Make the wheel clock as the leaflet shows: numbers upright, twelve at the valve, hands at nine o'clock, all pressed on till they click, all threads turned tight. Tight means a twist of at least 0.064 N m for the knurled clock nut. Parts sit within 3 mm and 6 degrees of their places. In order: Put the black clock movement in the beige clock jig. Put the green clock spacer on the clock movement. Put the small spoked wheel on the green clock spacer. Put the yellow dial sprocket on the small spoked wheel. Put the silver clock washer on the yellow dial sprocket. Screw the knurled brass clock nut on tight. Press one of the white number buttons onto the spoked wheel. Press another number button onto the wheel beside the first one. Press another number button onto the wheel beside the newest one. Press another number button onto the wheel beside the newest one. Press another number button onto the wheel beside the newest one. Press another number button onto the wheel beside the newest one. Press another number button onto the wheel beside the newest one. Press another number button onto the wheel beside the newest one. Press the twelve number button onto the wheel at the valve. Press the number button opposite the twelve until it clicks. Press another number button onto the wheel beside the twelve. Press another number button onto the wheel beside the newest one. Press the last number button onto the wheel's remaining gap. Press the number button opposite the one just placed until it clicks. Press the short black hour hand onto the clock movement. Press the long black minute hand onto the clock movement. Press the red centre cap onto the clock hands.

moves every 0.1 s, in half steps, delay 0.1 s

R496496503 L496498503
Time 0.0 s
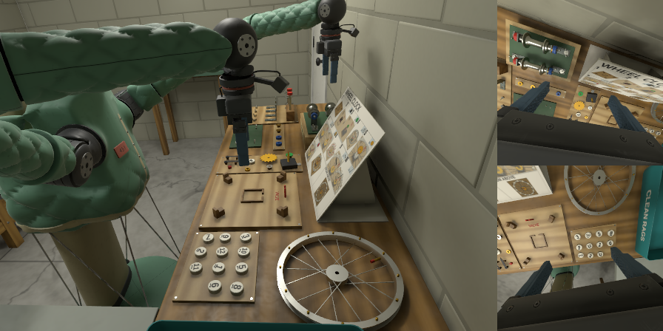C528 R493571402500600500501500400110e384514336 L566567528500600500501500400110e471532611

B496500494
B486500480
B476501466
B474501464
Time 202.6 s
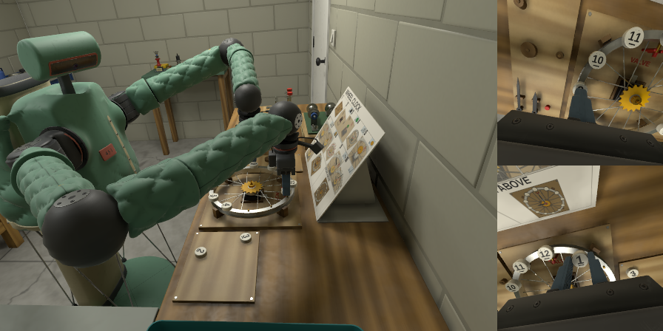C528 R518622436500600500492500400029e430569345 L494621485500600500493500400000e474547609

hold
hold
hold
hold
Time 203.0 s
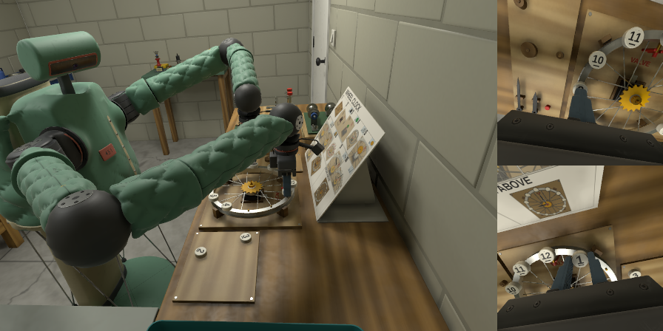C528 R518623437500600500492500400029e431569345 L494621485500600500493500400000e474547609

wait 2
R496504501
R496512501e507506505
R498518502
R498518502
R498520502
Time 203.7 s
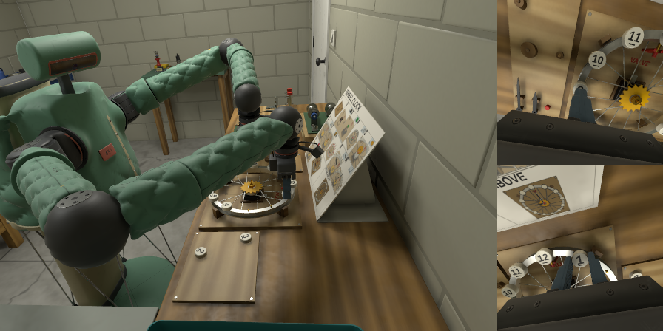C528 R518625436500600500492500400029e431569345 L494621485500600500493500400000e474547609

R498518502
R498518502500500500500
R498516502
R498508502
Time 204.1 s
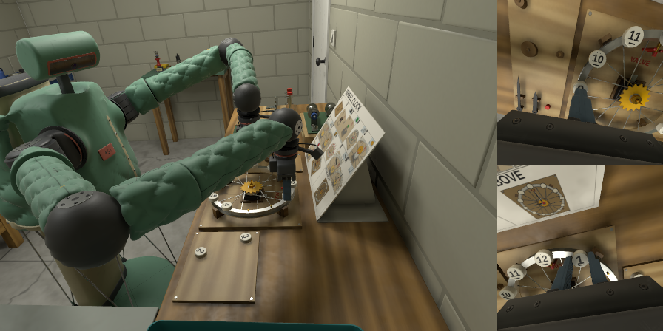C528 R518626436500600500492500400029e431570345 L494621485500600500493500400000e474547609

R498500502
R498498502
hold
hold
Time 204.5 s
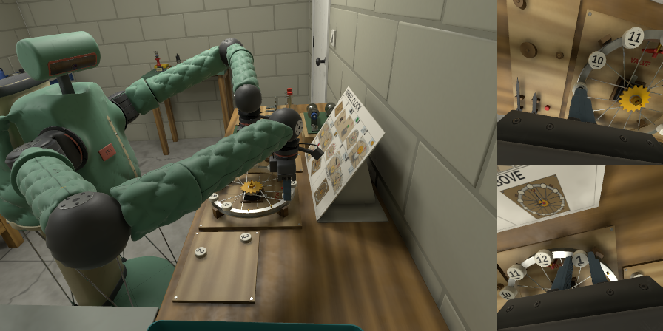C528 R518626436500600500492500400029e431570345 L494621485500600500493500400000e474548609

R496496503
hold
hold
hold
R498496502500500500516
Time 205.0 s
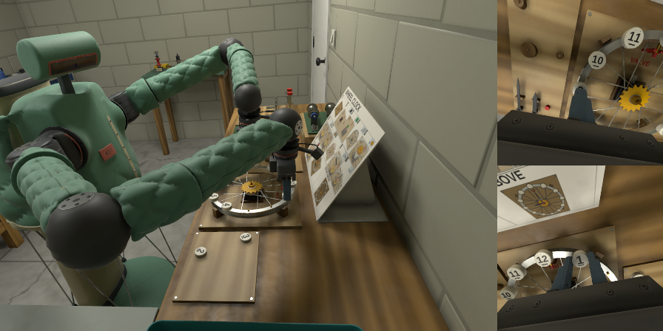C528 R518626436500600500492500400029e431570345 L494621485500600500493500400000e474547609

hold
hold
hold
R498492500
R496482501
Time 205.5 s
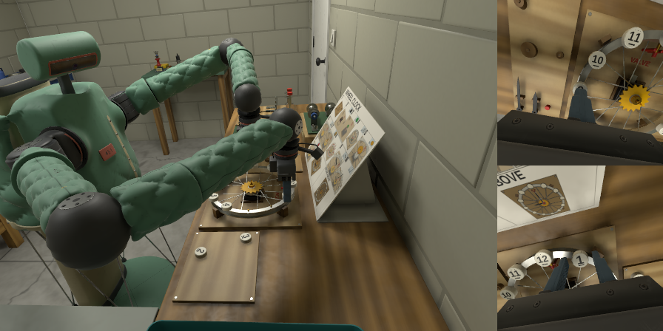C528 R518626436500600500492500400045e431570345 L494621485500600500493500400000e474547609

R489474496
R471472483
R448478466500504500497
R424488450500510500500
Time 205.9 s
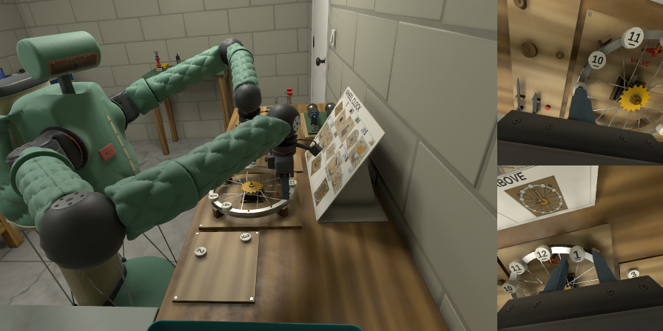C528 R516622435500600500492500400045e428569343 L494621485500600500493500400000e474547609

R411496440500514500500
R404498436500516500500e417512441
R402496436500518502500e411512442
R402496436500520502500e408512447
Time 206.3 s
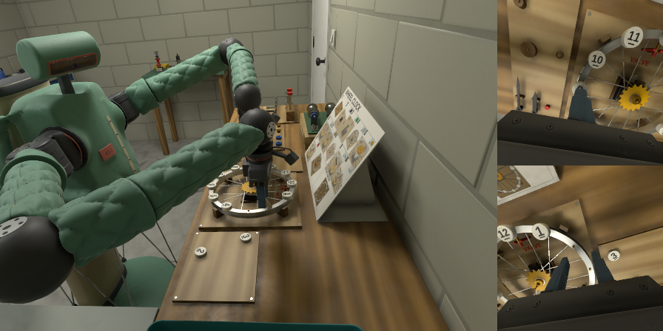C528 R498621423501600500483500401042e411570330 L494621485500600500493500400000e474547609

R399498434500522502500
R401496434500520500500
R403500434500518500500
R406508437498514502500
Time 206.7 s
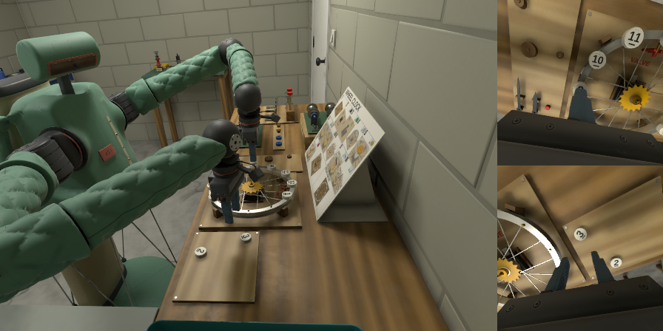C528 R478621409501600500469501405042e389574319 L494621485500600500493500400000e474548609

R417520445498510502500
R443534463
R463542476
R482534491
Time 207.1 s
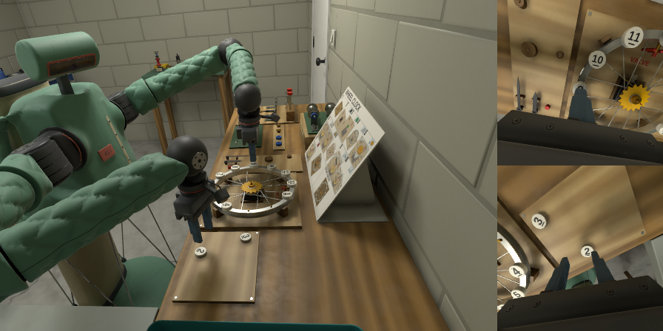C528 R461625397501600500462500407042e369580312 L494621485500600500493500400000e474548609

R492522499
R498510500
R498502500
hold
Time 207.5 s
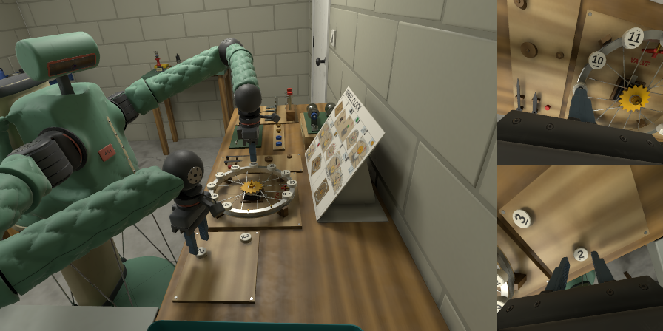C528 R459631396500600500462500407042e366582311 L494621485500600500493500400000e474548609

hold
hold
R498508500500504500500e506498501
R496520501500506500500e502498500
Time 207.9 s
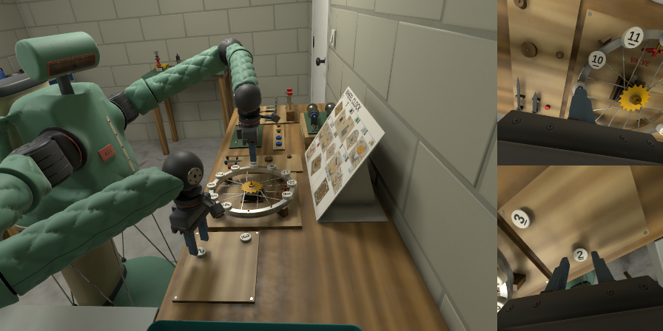C528 R459632396500600500462500408042e365582311 L494621485500600500493500400000e474548609

R496524501
R498520500
hold
hold
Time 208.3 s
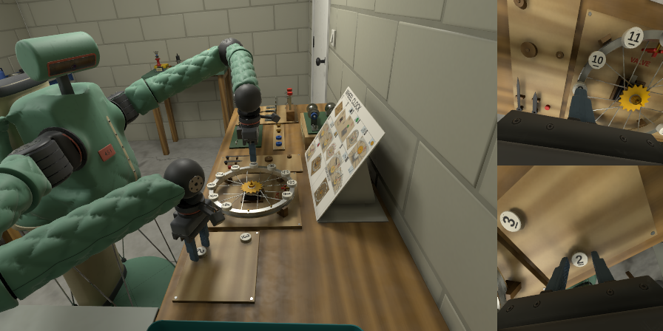C528 R459637395500600500460500408042e365583311 L494621485500600500493500400000e474548609

R498496502
R498498502500500500460
R498498502500500500460
R498496502500500500464
hold
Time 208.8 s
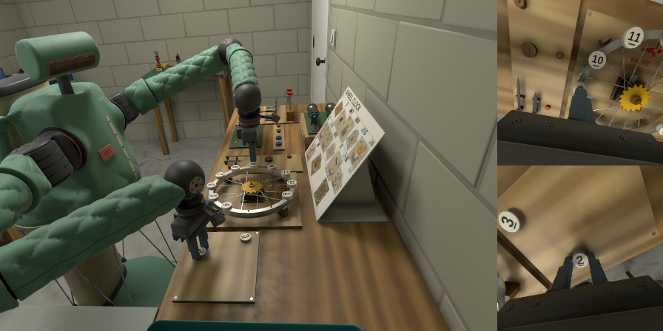C528 R459637395500600500460500408029e365583311 L494621485500600500493500400000e474548609

hold
hold
R498484502
R498470502
R507448507
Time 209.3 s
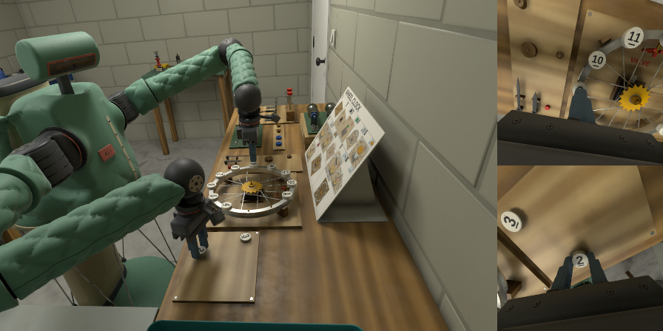C528 R459635395500600500460500408029e365583311 L494621485500600500493500400000e474548609

R519432515
R544432533500494500500
R565446550500486500500
R583470559500478500500e610464536
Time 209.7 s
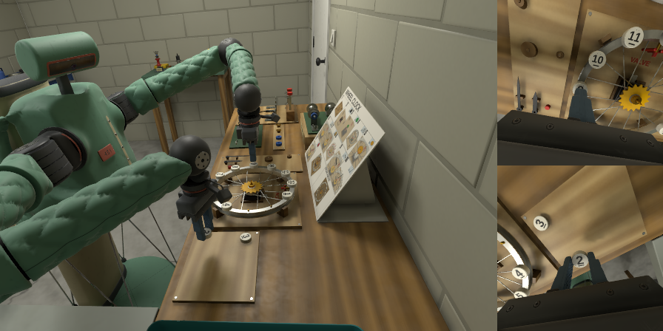C528 R466623400500600500462500407029e372579313 L494621485500600500493500400000e474548609

R592488563500472500500
R597494566500470498500
R595496567500470498500
R590496564500474498500
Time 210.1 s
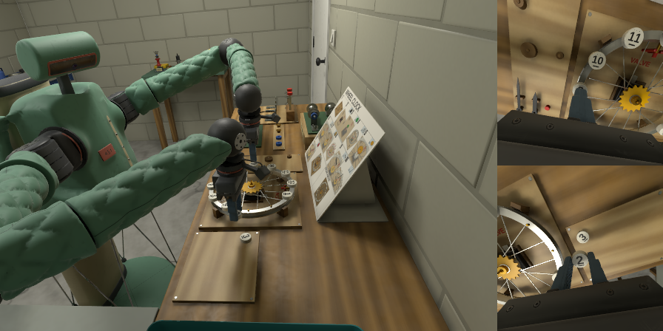C528 R485620412499600500481500402029e394572321 L494621485500600500493500400000e474548609

R586498560500480498500e599490558
R572500551e580492549
R555500539500496498500e562498540
R533504525e541504527
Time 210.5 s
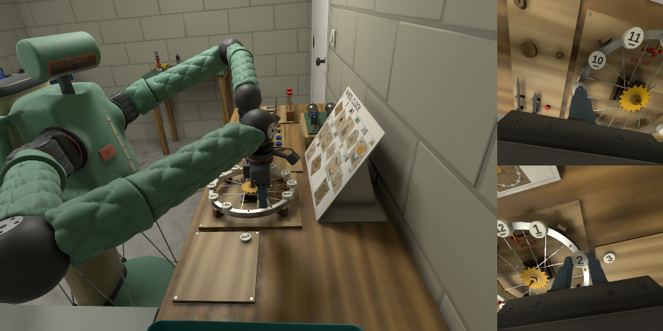C528 R502621423500600500493500400029e413570331 L494621485500600500493500400000e474548609

R515506514
R503504506
R500502502
R498500502
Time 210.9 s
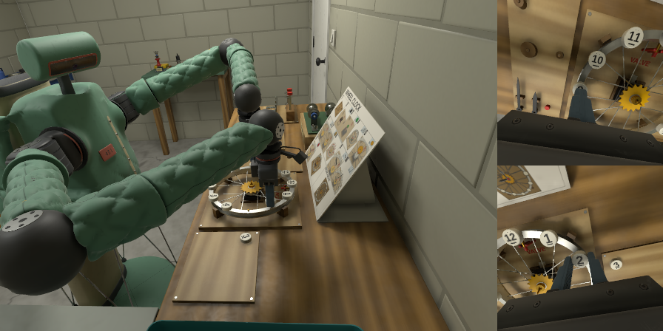C528 R506622426500600500493500400029e418570335 L494621485500600500493500400000e474548609

hold
hold
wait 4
R498504502
R498512502500498500500
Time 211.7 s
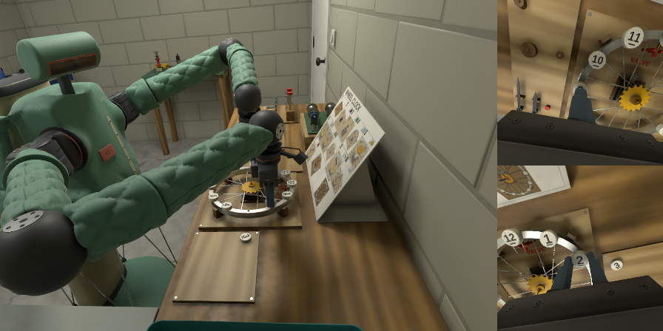C528 R506623426500600500493500400029e418570335 L494621485500600500493500400000e474548609

R498518502
R498520502
R498518502
R498518500
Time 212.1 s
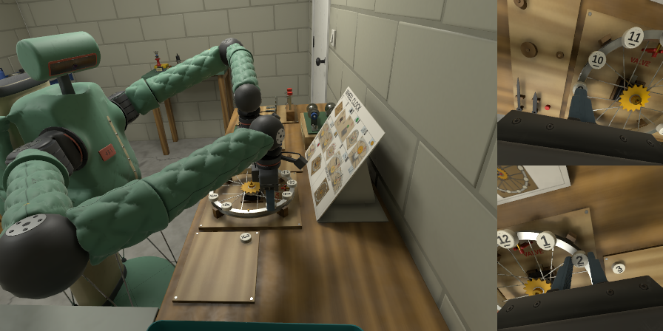C528 R506626426500600500494500400029e418572334 L494621485500600500493500400000e474548609

hold
R498516500
R498508500
R498500502
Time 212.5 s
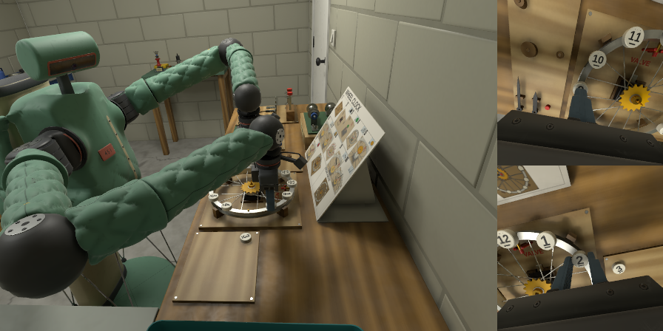C528 R506626426501600500494500400029e418572334 L494621485500600500493500400000e474548609

R498498502
hold
hold
R496496503
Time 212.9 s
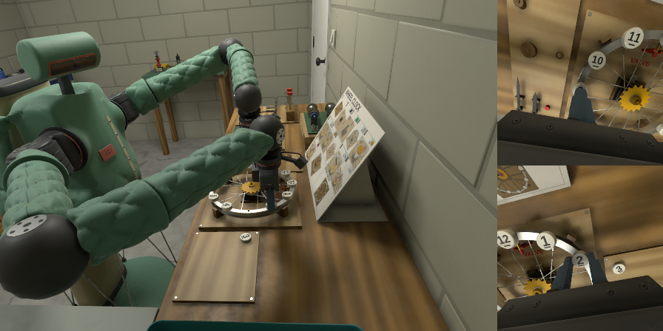C528 R506626426500600500494500400029e418572335 L494621485500600500493500400000e474548609

hold
hold
hold
R498496502500500500516
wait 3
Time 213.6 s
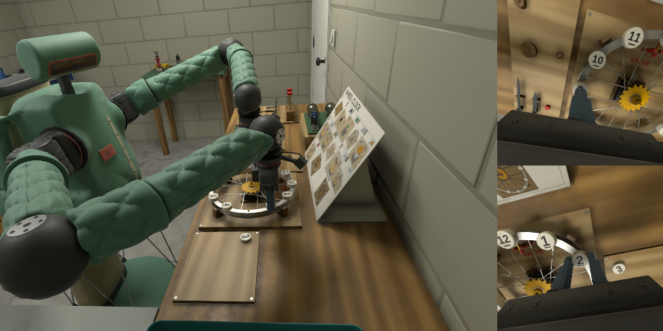C528 R506626426500600500494500400030e418572334 L494621485500600500493500400000e474548609

hold
hold
R496492503
R496482501
R491474493500498500500
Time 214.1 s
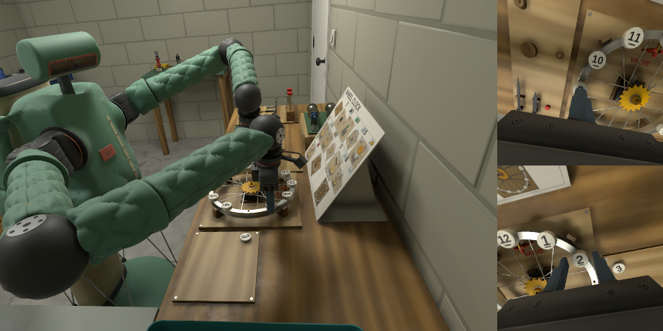C528 R506625426500600500494500400045e418572334 L494621485500600500493500400000e474548609

R480474481500492500500
R463480464500480500497
R444486445500466500500
R434496434500456500500
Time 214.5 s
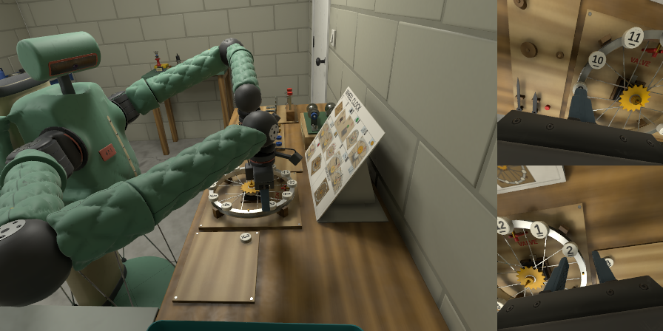C528 R501621420500600500504500400045e413571331 L494621485500600500493500400000e474548609

R436508436500456500500
R448522448500464500500e444520469
R466538467498478502500e466516481
R483542485498490502500
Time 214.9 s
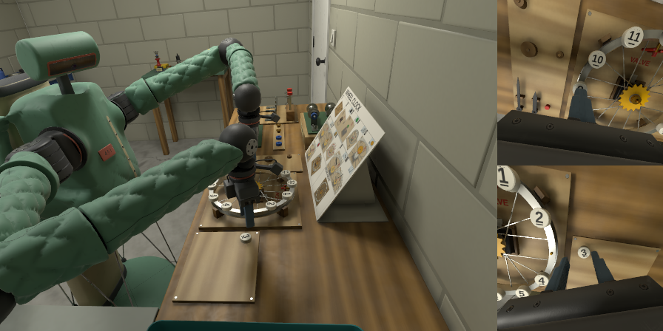C528 R489624408501600501532500405042e397575322 L494621485500600500493500400000e474548609

R493532497
R498518500
R498508500
hold
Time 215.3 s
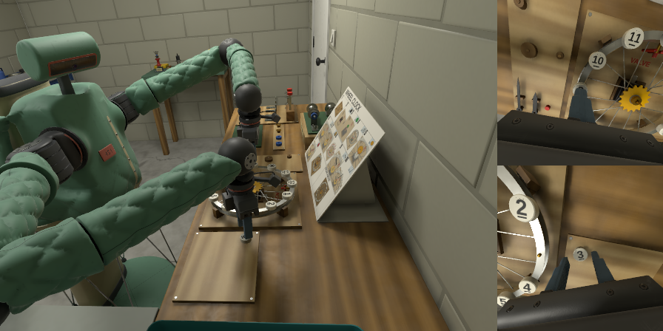C528 R488631406500600500534500406042e395578321 L494621485500600500493500400000e474548609

R496498503
hold
hold
hold
R498508502500498498500
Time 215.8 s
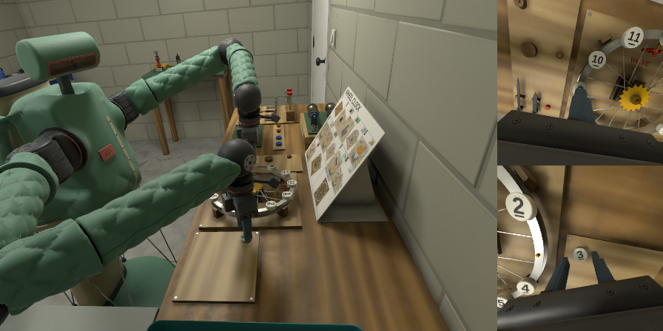C528 R487632406500600500534500406042e395578321 L494621485500600500493500400000e474548609

R496520503
R496522501500498500500
R498518500
R498508502
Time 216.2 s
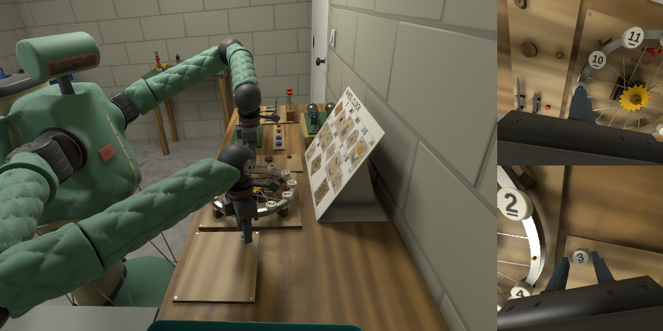C528 R487635406500600500535500406042e394580320 L494621485500600500493500400000e474548609

hold
hold
R498496502500500500460
R498496502500500500460
R498496502500500500460
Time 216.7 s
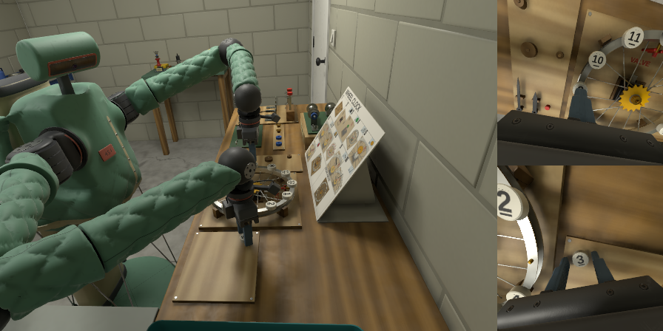C528 R487637406500600500535500406042e395580320 L494621485500600500493500400000e474548609

R498496500500500500467
hold
R498498502
hold
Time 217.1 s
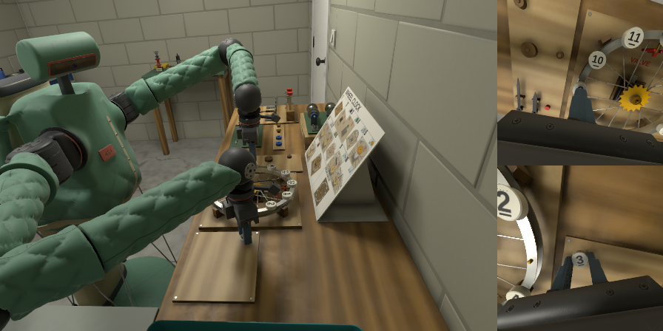C528 R487637406500600500535500406029e394580320 L494621485500600500493500400000e474548609

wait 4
R498484502
R498468502500502500500
R499444506500512500500
R500428512500526500500e516474509
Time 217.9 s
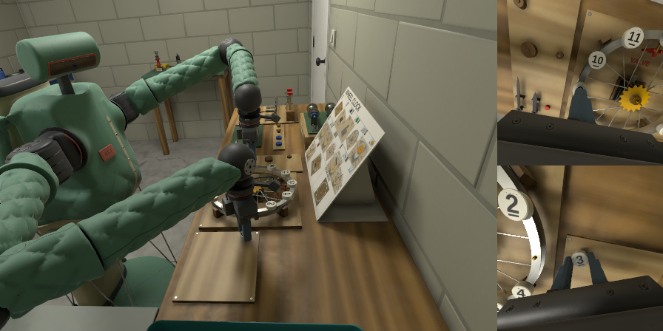C528 R487633406500600500534500406029e395579320 L494621485500600500493500400000e474548609

R501432530500540500500e529470517
R504448548500548500500e543476523
R507472562498544500500e553486527
R509488565500536500500e556486531
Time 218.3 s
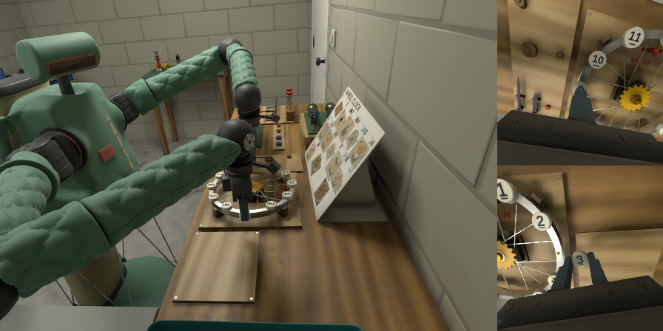C528 R488621413500600500505500400029e399574323 L494621485500600500493500400000e474548609

R505502552500522500500
R502508532
R499508516
R499504504
